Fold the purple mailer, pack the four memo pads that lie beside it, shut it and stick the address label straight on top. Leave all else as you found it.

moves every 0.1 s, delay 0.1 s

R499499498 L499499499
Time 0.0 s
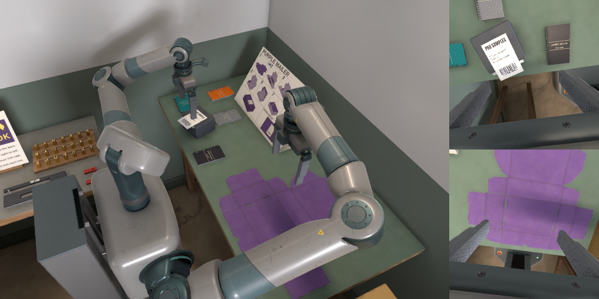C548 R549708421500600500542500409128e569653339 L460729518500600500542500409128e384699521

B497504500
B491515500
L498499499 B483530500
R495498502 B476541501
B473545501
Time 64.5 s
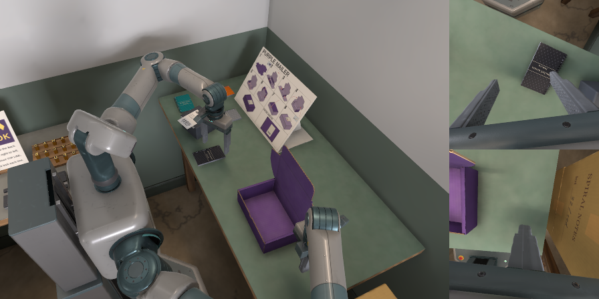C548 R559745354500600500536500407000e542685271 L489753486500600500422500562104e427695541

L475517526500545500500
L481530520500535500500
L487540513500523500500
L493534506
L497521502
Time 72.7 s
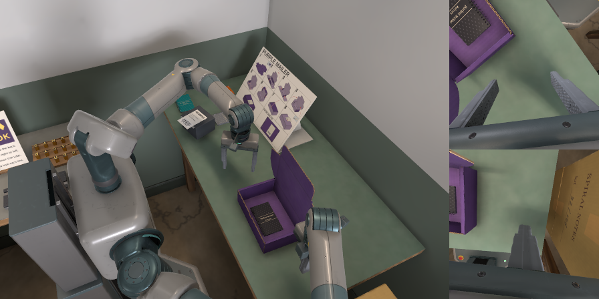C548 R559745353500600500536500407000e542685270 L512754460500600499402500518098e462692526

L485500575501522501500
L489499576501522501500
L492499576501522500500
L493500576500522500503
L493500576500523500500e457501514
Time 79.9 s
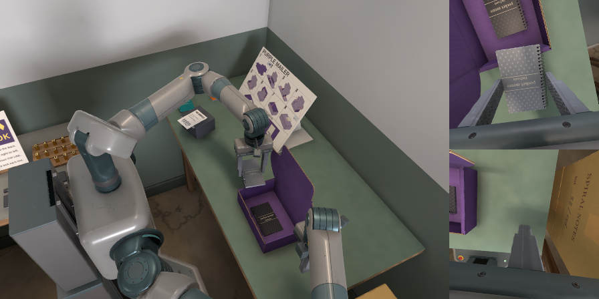C548 R559745353500600500536500407000e542684270 L525752448499600500403499476072e473691518

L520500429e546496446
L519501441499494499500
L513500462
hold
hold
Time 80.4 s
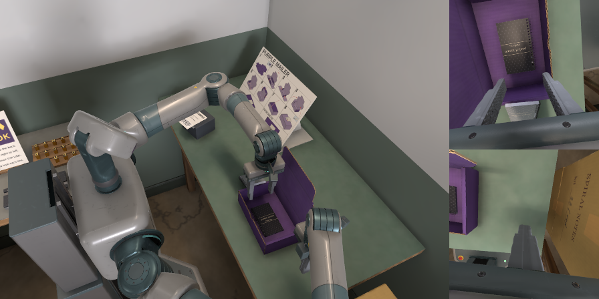C548 R559745353500600500536500407000e542684270 L532753425499600501406499465069e490690500

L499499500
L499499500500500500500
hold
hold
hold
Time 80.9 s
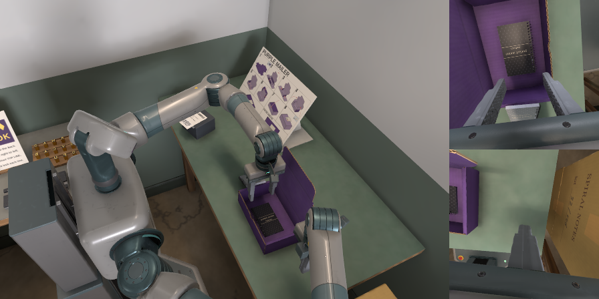C548 R559745353500600500536500407000e542684270 L532753425499600500407499464069e490690499

L495499512495501498503
L491499524490502496507
L487498539484502493500e451518561
L484498547480503492506
L483499552478503491500
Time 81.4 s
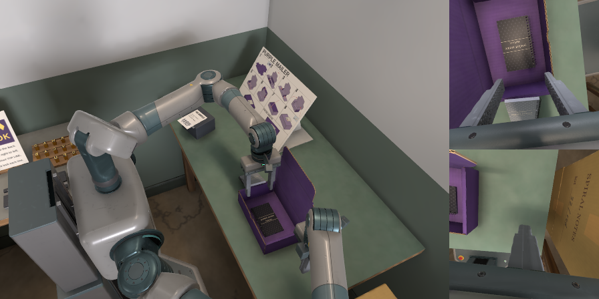C548 R559745353500600500536500407000e542684270 L530752432504599490406500466082e484693507

L483502553477504491511
L486507553476504490500
L489511552475504490509
L492516548476504490500
L494517542479503491500
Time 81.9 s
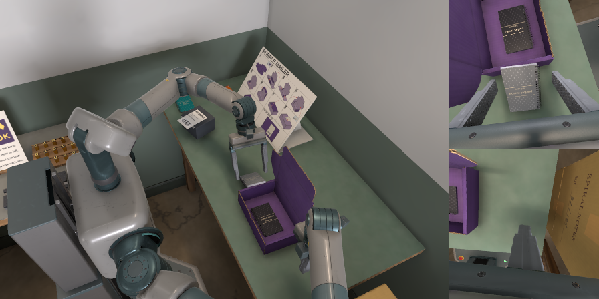C548 R559745353500600500536500407000e542683270 L525754452514590459404502471102e454705531

L496513529486502493500
hold
hold
hold
hold
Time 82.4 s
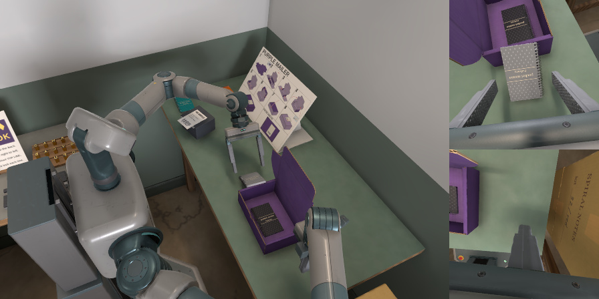C548 R559745354500600500536500407000e542683270 L524759461520582446404505473102e436714538

hold
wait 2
L501508494500501501500
L504517488499502502500
L505523484
L505523485500502502500e516510492
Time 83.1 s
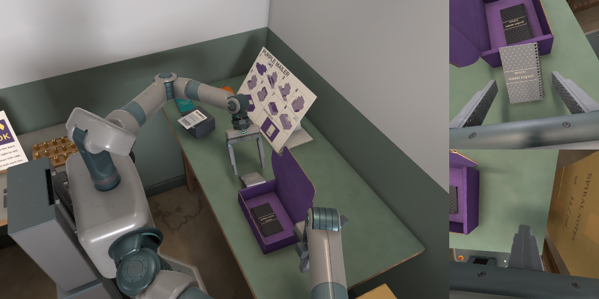C548 R559745353500600500536500407000e542683270 L525763458518582445404504474102e438717536

L504519487500501501500
L502515489
L501509493
L500505496500500500467
hold
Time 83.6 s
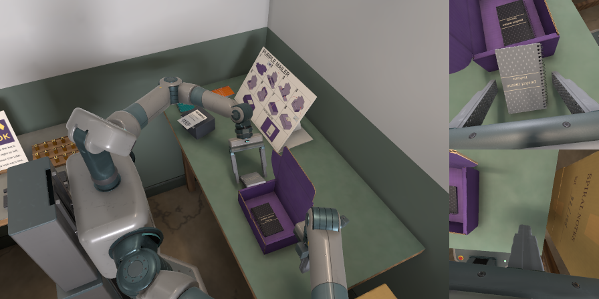C548 R559745353500600500536500407000e542683270 L526768455517582445403503475102e441719535

hold
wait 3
L499497500501500500500
L497485503508498502500
L495472505517497505500
L494461499527495509500
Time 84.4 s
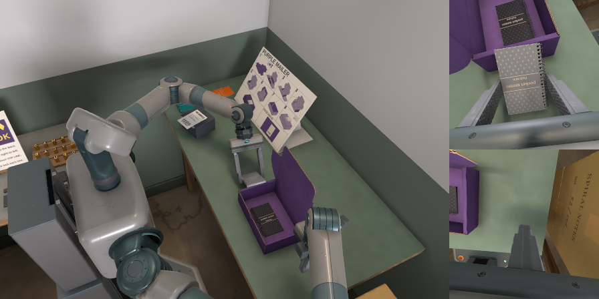C548 R559745354500600500536500407000e542683270 L526767455516584448403502474079e444716534

L494458491535493512500
Re501499502 L498462475538492513500e586434452
L504469461537493512500e594438434
L511480447527495509500e586453429
L518489437517497505500e574474429
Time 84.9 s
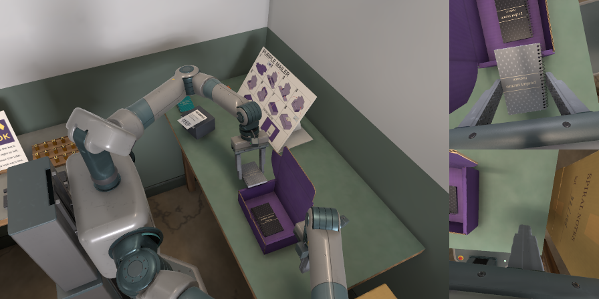C548 R559745353500600500536500407000e542683270 L525755450505599484406500467079e466698524

L522496432508498502500e561488432
L523500430e551494436
L523501433502500500500e544497438
L521501438
L515501456
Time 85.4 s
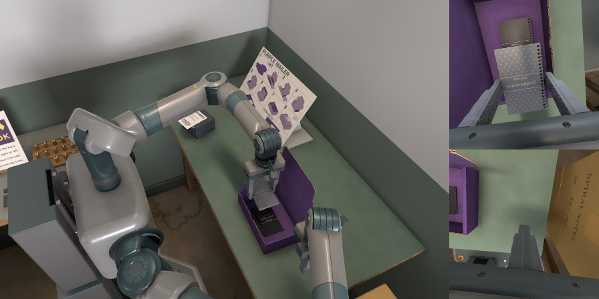C548 R559745353500600500536500407000e542683270 L533752425500600499407500464079e491690498

L508500474500500499500
hold
hold
hold
hold
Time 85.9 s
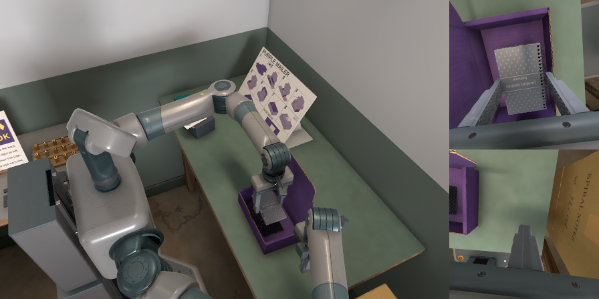C548 R559745353500600500536500407000e542683270 L538753413500600500406500465079e497690488

hold
hold
L498499502
hold
L498499502
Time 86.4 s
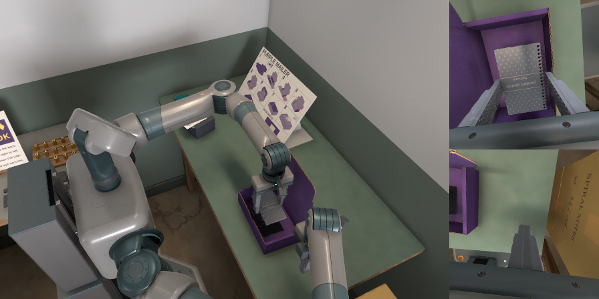C548 R559745353500600500536500407000e542683270 L538753413500600500406500465079e497690488

hold
hold
L501516501
L503532502
L503549502
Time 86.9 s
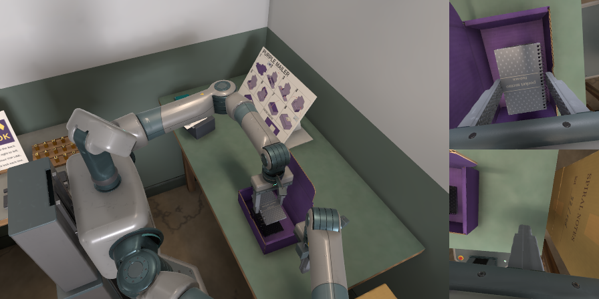C548 R559745353500600500536500407000e542683270 L538755414500600500406500465079e497690488

L502554502
L500548501
L498536500
L498521500
L498510500500500500513
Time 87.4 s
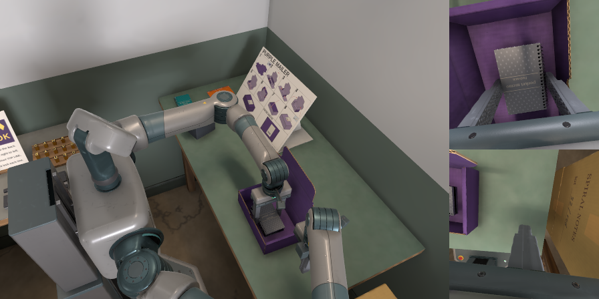C548 R559745353500600500536500407000e542683270 L539773414500600500406500465079e497702488

hold
hold
hold
L499497501
L498482500e500487501
L497464500
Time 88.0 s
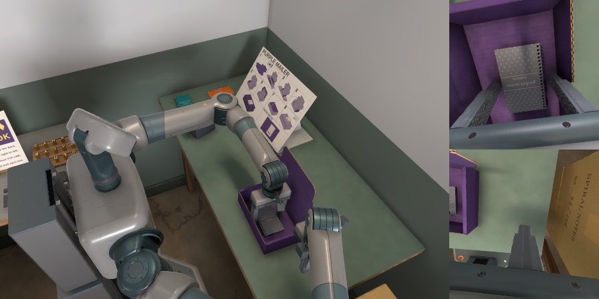C548 R559745353500600500536500407000e542683270 L538775414500600500406500465092e497704488

L495445502
L492437508
L484449525
L475467544
L467486559500500500500
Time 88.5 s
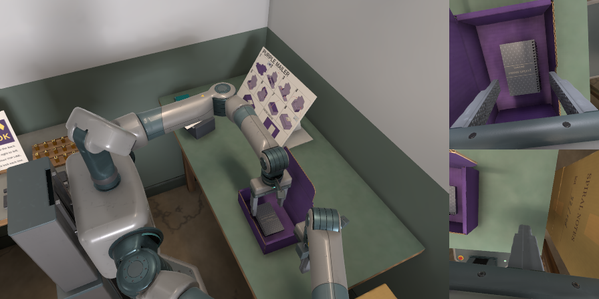C548 R559745353500600500536500407000e542682270 L537757416500600500407500465092e496693491

L463495566500500500503e456498560
L462498568
L462499568
L462499569
L462499569
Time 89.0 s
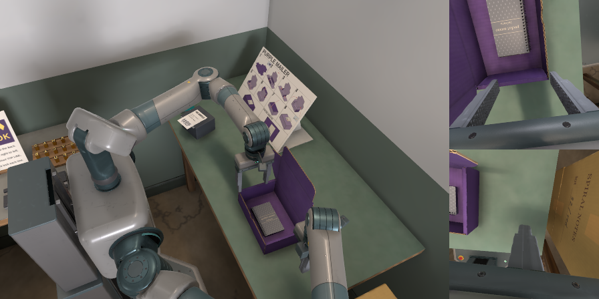C548 R559745353500600500536500407000e542683270 L524754439501600500406501465095e479691512

L462500569
L462500569
L462500569e432502541
L462499569500500501503e430501537
L462499569e428502533
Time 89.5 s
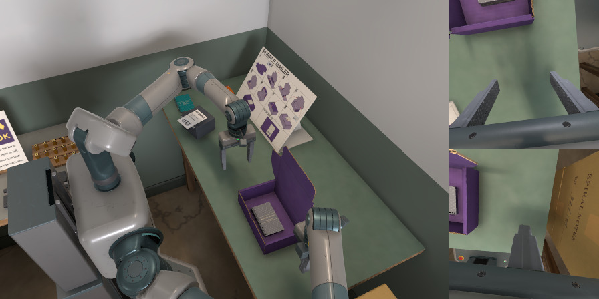C548 R559745353500600500536500407000e542683270 L509754466501600500406501465095e455693531

L463499569e428502528
L463500569
L463500569501500500500
L463499569
L462499568
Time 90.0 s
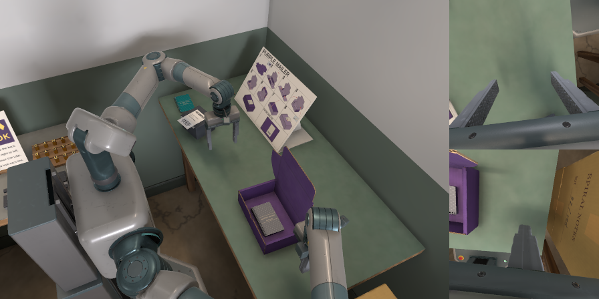C548 R559745354500600500536500407000e542683270 L495754492500600499406500465098e426694542

L462499568
L462500568501500500503
L463500569
L463499569e445501498
L463499568e450499496
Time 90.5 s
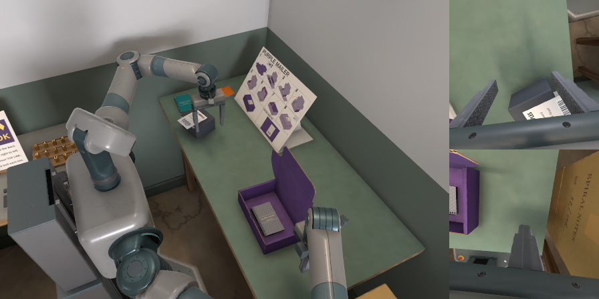C548 R559745354500600500536500407000e542683270 L479754521501600500406500465101e395696544

L462499568e455498495
L463499568
L463499569501500500503
L463499569
L462499568
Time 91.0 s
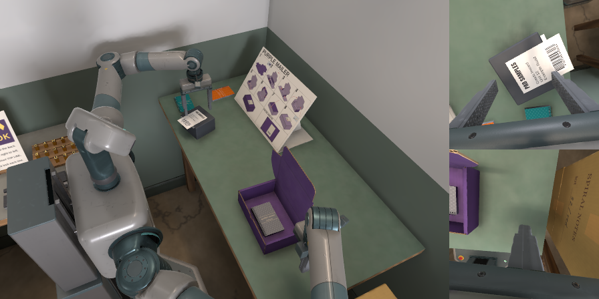C548 R559745354500600500536500407000e542683270 L465754547501600500406500465104e379696542

L462499568
L463500567
L464506566
L466514562
L474528546
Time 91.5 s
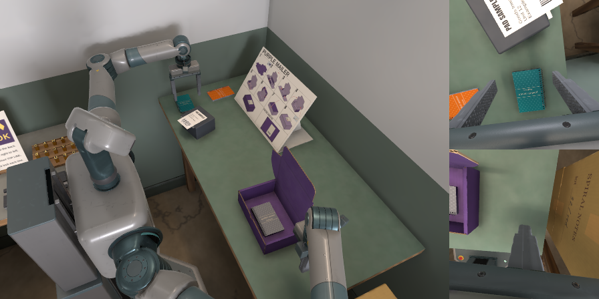C548 R559745354500600500536500407000e542683270 L452754571501600499406500465104e373696540

L484539528
L493534512501500501500
hold
L500508500
hold
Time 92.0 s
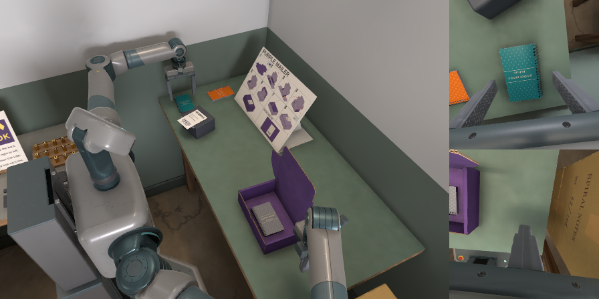C548 R559745354500600500536500407000e542683270 L446766583500600500406500465104e372698540

hold
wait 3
L500498498
hold
L500498497
L500498498
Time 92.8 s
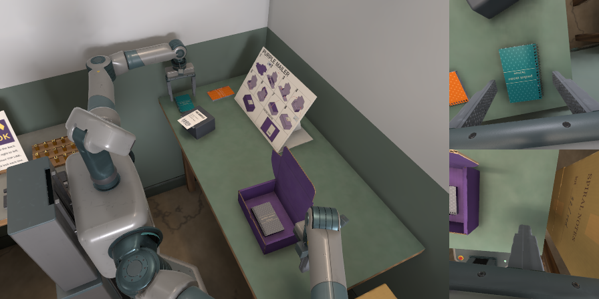C548 R559745354500600500536500407000e542683270 L446767583500600500406500465104e372698540

hold
hold
L500513501
L500526503
L500533503
L500529502
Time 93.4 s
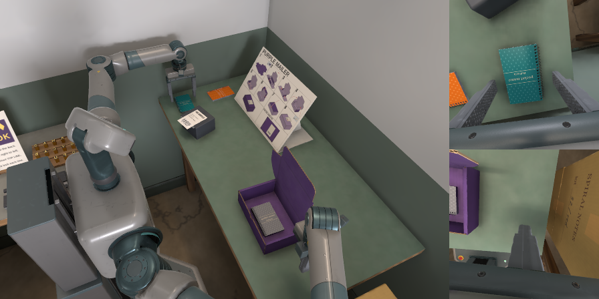C548 R559745354500600500536500407000e542683270 L446769583500600500406500465104e372698540

L500518500
L499509499
hold
hold
hold
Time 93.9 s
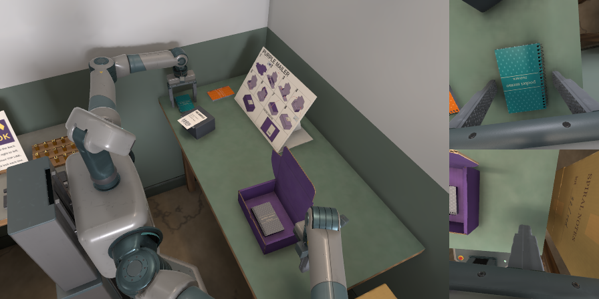C548 R559745354500600500536500407000e542683270 L446777584500600500406500465104e373700540

L499498499500500500465
hold
L500498499
hold
hold
hold
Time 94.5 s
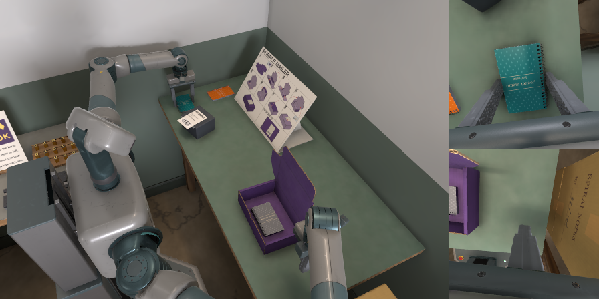C548 R559745354500600500536500407000e542683270 L446777584500600500406500465079e373700540

L499496499
L499482499
L500464498
L503447492
L509438482
L517446466
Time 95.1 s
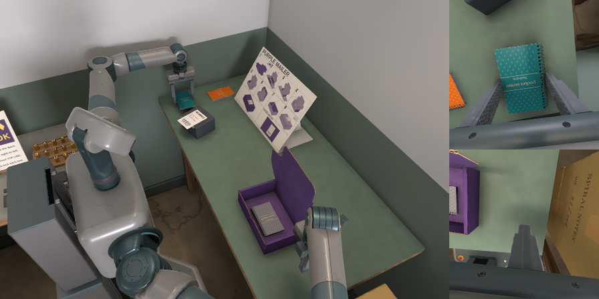C548 R559745354500600500536500407000e542683270 L446770583500600500406500465079e373699540

L526459451
Re500500501 L531473439e512494503
L534481433
L535484430
L537485428
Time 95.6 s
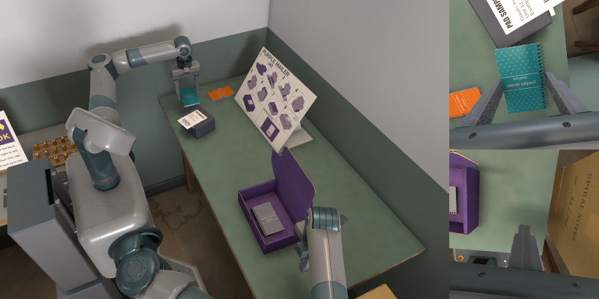C548 R559745354500600500536500407000e542683270 L456754567500600501406500465079e375696541

L537486429
L537487429
L536487429
L536487429
L536487429e549491504
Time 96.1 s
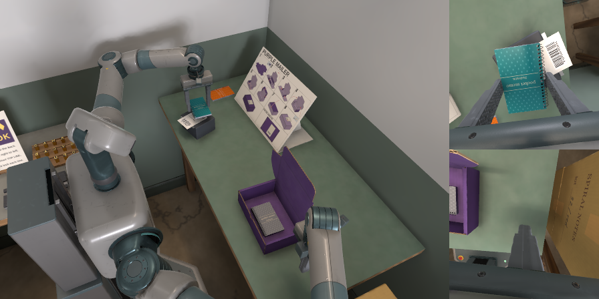C548 R559745354500600500536500407000e542683270 L472749538500600501406500465079e390695543

L536487430
L536486430
L536486430
L536486430
L536488430
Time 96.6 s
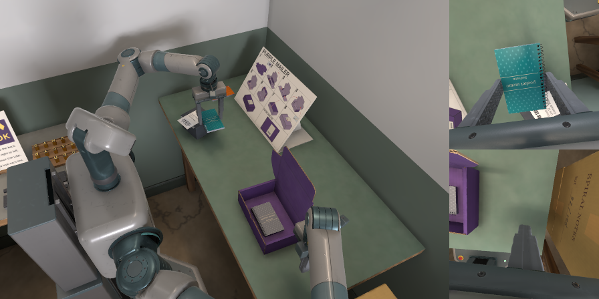C548 R559745354500600500536500407000e542682270 L485744514500600501406500465079e407692544

L536491430e570488486
L536494430
L535499430
L535504430
L535509430
